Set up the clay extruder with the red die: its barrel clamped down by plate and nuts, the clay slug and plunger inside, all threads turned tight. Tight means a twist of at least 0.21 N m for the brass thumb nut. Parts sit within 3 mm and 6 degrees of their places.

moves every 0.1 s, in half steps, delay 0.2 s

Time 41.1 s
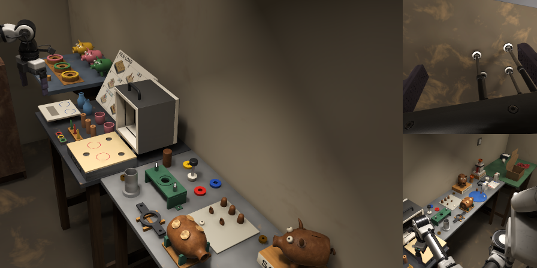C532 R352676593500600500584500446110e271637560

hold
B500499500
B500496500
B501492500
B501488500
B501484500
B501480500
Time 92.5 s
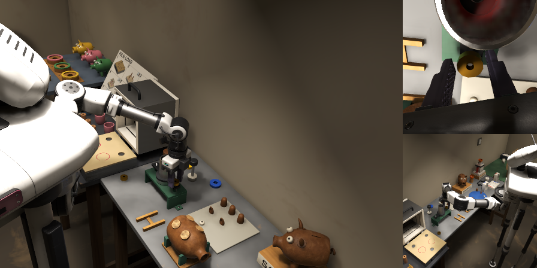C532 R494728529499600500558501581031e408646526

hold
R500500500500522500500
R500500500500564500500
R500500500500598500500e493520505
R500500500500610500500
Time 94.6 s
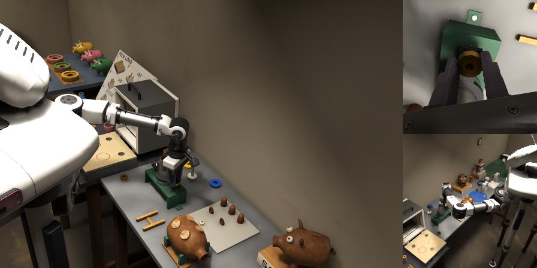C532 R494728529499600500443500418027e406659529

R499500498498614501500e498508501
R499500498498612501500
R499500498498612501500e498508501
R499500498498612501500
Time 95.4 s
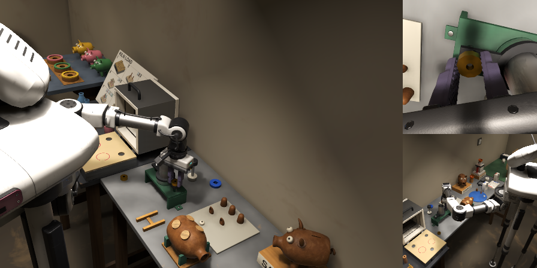C532 R494728529500600500418500557027e405663529

R499500498498590501500
R499500498498548501500
hold
hold
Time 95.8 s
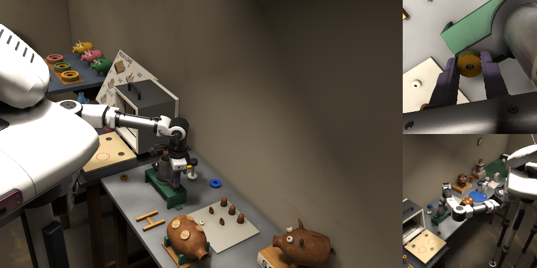C532 R494728529500600500477500597027e405665529

R499500498498500501511
hold
hold
hold
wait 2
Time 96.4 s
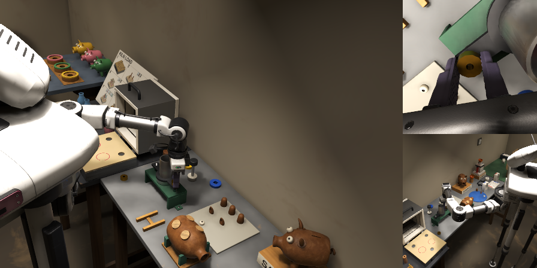C532 R494728529500600500484500599027e405665529

R501500502500492500500
R501500502501456502500e504492500
R500500500501416502500
R500500500500394500500e502488499
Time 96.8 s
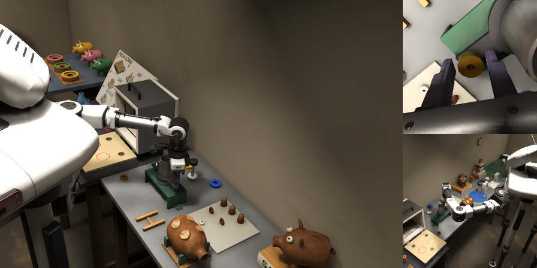C532 R494728529499600499482501598038e405665529

R500500500500388500500
R498500501500388500500e497490499
R500500500501388502500
R500500500501388502500e502488499
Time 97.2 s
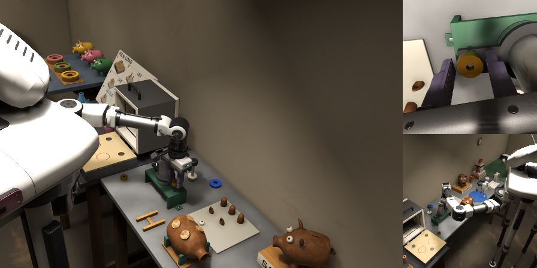C532 R494728529499600499426500567038e405664529

R500500500501388502500
R500500500500388500500e497492499
R500500500500388500500
R500500500500388500500e504486498
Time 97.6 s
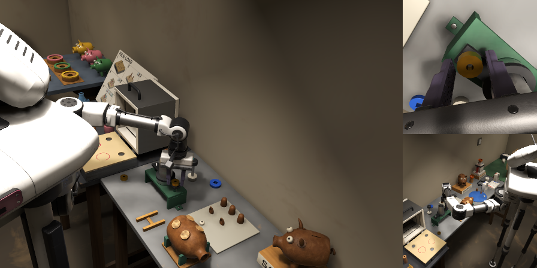C532 R494728529499600499400499495038e406662529

R500500500501388502500
R500498500501388502500
R500500500501388502500e502488499
R500500500500388500500
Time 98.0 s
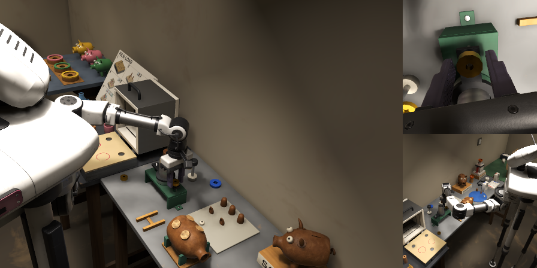C532 R494728529499600499433499426038e406660529

R500500500500388500500e501482497
R500500500500388500500
R500500500501388502500
R500500500501388502500e504486498
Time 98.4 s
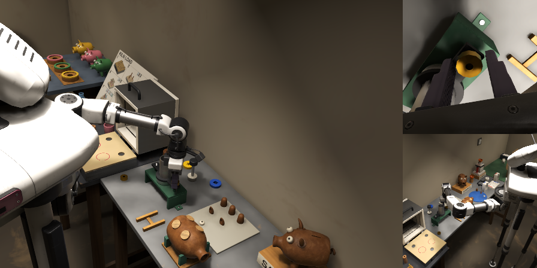C532 R494728529500600499505499400038e406658528

R500500500501388502500
R500500500500388500500e503480497
R500500500500388500500
R500498500500388500500e503480497
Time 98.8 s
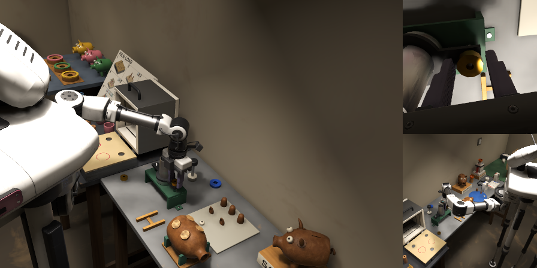C532 R494728529499600499574500433038e406655528

R500500500500388500500
R500500500500388500500e505480496
R500500500500388500500
R500498500501388502500e507478495
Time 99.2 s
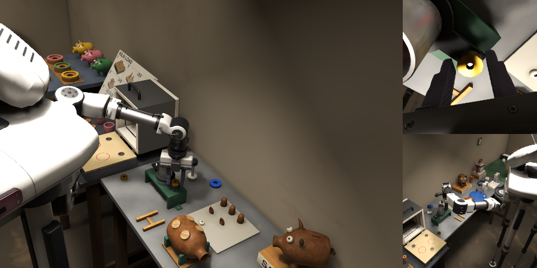C532 R494728529499600499600501505038e407651527

R500500500501394502500
R502500499500430500500
hold
R500500500
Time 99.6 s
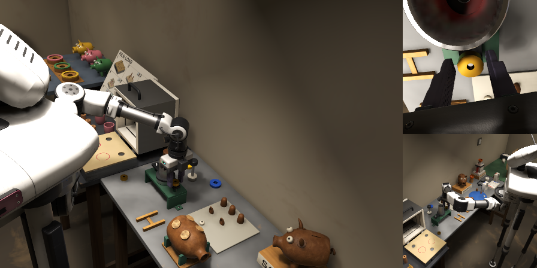C532 R494728529499600499568501573038e408648527

R500500500500500500462
hold
hold
hold
hold
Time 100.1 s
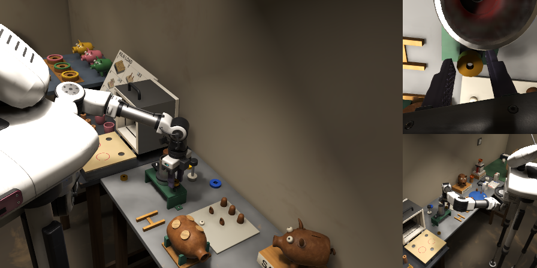C532 R494728529499600499558501582038e408647527

hold
R500500500500508500500
R500500500500544500500e498502501
R500500500500584500500
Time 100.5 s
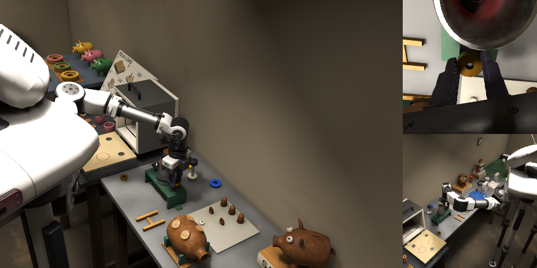C532 R495728529499600499558501581027e408647527

R500500500500608500500e495516504
R500500500500612500500
R500500500499612498500e497518503
R500500500499612498500
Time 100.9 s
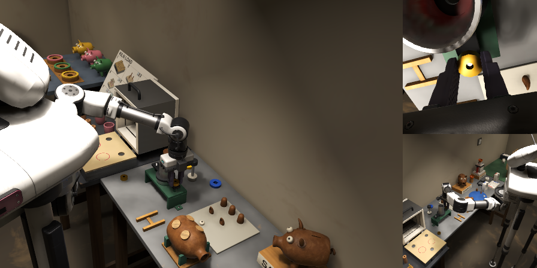C532 R494728529499600499589501545027e407650527

R500500500499612498500e494516502
R500500500499612498500
R500500500499612498500e496514502
R500500500497612499500
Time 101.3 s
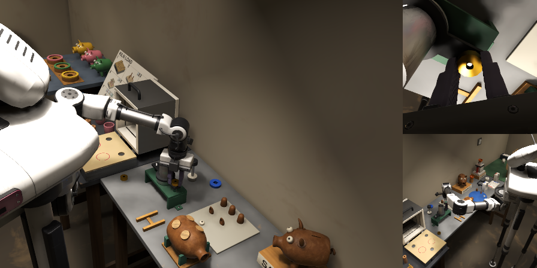C532 R494728529499600500595501469027e407653528

R500500500497612499500e496512502
R500500500497612499500
R500500500499612498500e496514502
R500500500497612499500
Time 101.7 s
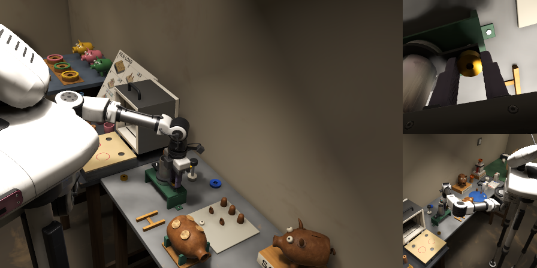C532 R494728529499600500545500411027e406656528

R500500500497612499500e496514502
R500500500497612499500
R500500500497612499500e498510501
R499500498497612499500
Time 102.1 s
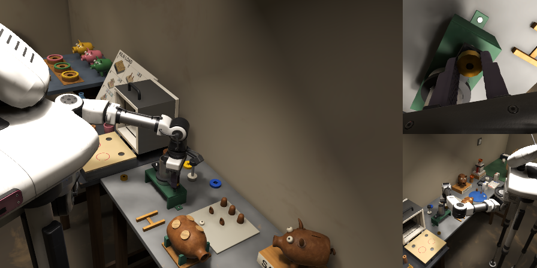C532 R494728529499600500469500405027e406659529

R499500498497612499500e498510501
R499500498498614501500
R499500498498614501500e503506501
R499500498498612501500
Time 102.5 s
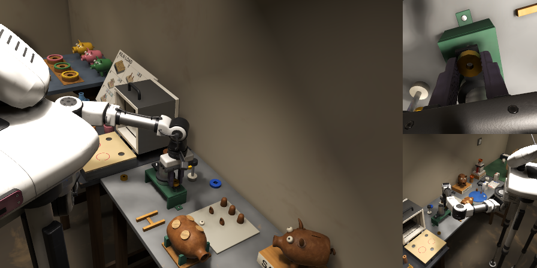C532 R494728529499600500411499454027e405661529

R499500498498612501500e498508501
R499500498498612501500
R499500498498612501500e498508501
R499500498498612501500e500502500
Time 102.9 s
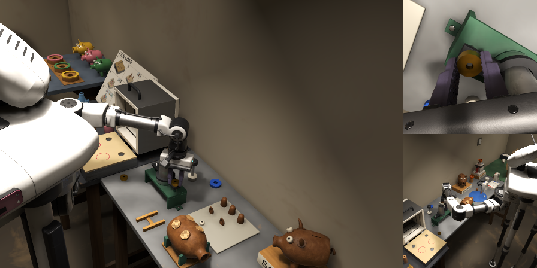C532 R495728529499600500405499531027e405663529

R499500498498612501500
R499500498498606501500e498508501
R499500498498570501500
hold
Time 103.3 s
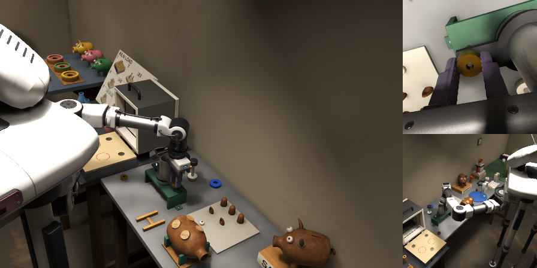C532 R495728529499600500454500589027e405664529

hold
R497500499498500501500
hold
hold
R499500498498500501511
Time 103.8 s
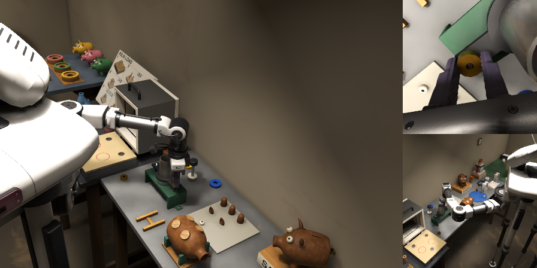C532 R495728529500600500484500599027e405665529

hold
hold
hold
R500500500500492500500
R500500500500456500500e502492499
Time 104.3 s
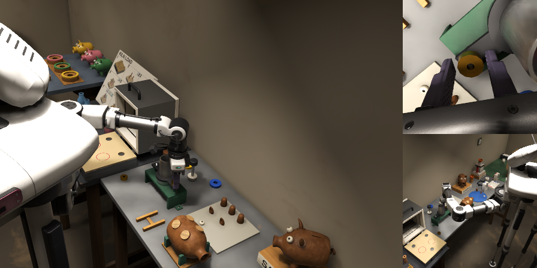C532 R494728529499600500484500599038e405665529

R500500500500416500500
R501500502500392500500e502490499
R501500502500388500500
R500500500501388502500
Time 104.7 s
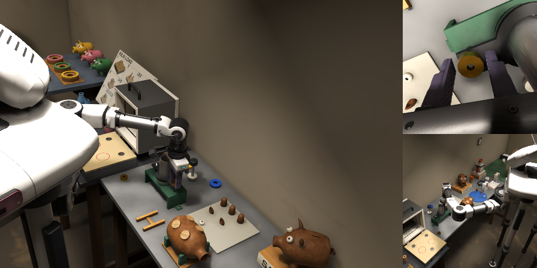C532 R494728529499600499448500586038e405664529

R499500498501388502500e500494500
R500500500500388500500e502488499
R500500500500388500500
R498500501500388500500e502492499
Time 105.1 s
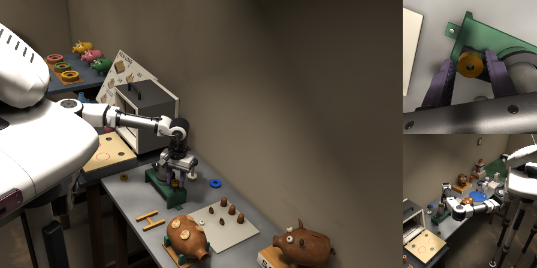C532 R495728529499600500403499524038e406663529

R500500500500388500500
R500500500500388500500e504486498
R500500500500388500500
R500500500501388502500e504484498
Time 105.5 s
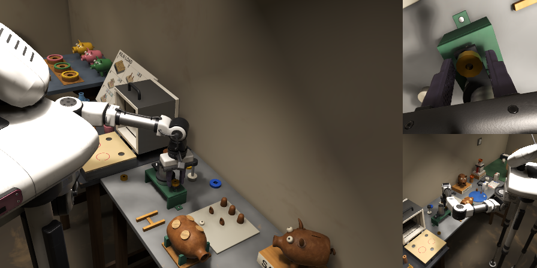C532 R494728529500600499414499448038e405662529

R500500500501388502500
R500500500500388500500e504488498
R500500500500388500500
R500500500500388500500e504486498
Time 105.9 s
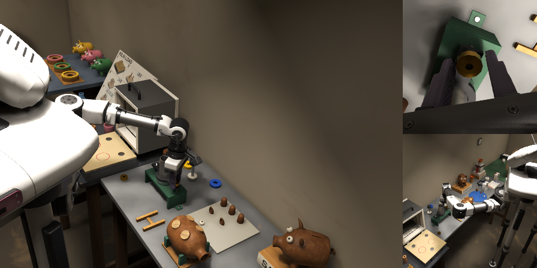C532 R494728529499600500476499403038e406659529

R500500500500388500500
R500500500500388500500e501482497
R500500500500388500500
R501498502501388502500
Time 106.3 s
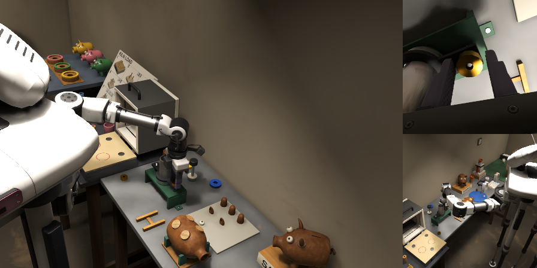C532 R494728529500600499552500414038e406657528

R500500500500388500500e506484498
R500500500500388500500
R500500500500388500500e503480497
R500500500500388500500
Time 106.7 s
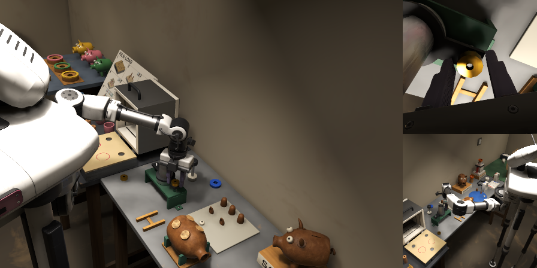C532 R494728529499600500597501476038e407654528

R500500500500388500500e505480496
R500500500500388500500
R500500500500396500500e505480496
R500500500500432500500
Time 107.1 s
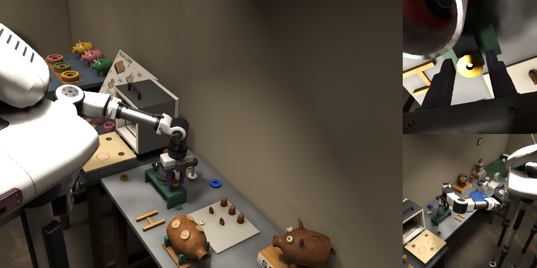C532 R494728529499600500586501552038e407650527

R500498500500472500500
hold
R500500500500500500462
hold
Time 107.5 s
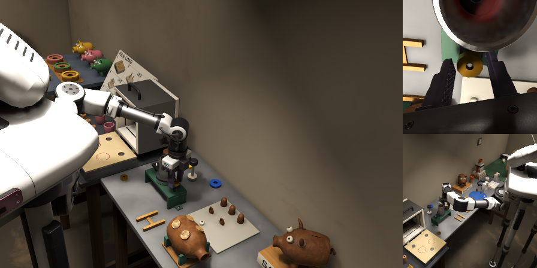C532 R494728529499600499558501581038e408648527

hold
hold
hold
hold
R500500500500508500500
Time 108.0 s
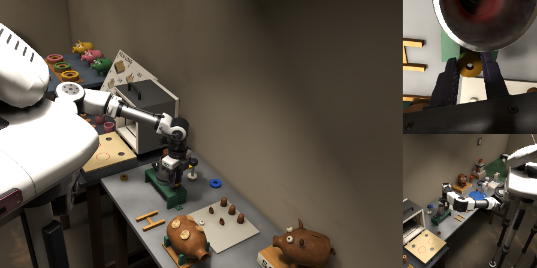C532 R494728529499600499558501581027e408648527

R500500500500546500500
R500500500500588500500e497516503
R500500500500612500500
R500500500500618500500e497518503
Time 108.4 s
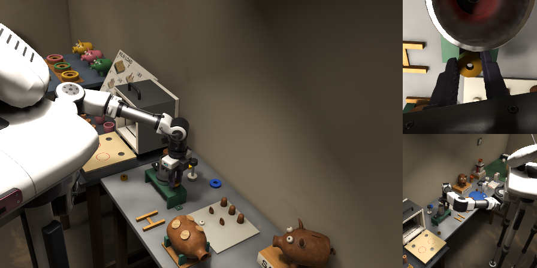C532 R494728529499600500567501574027e408649527

R500500500500618500500
R500500500499618498500e499516503
R500500500497618499500
R499500498497618499500e499516503
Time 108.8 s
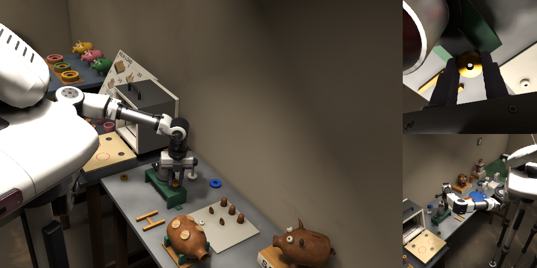C532 R494728529499600500600501503027e407652528

R499500498497618499500
R499500498499620498500e496514502
R499500498499620498500
R499500498497618499500e496514502
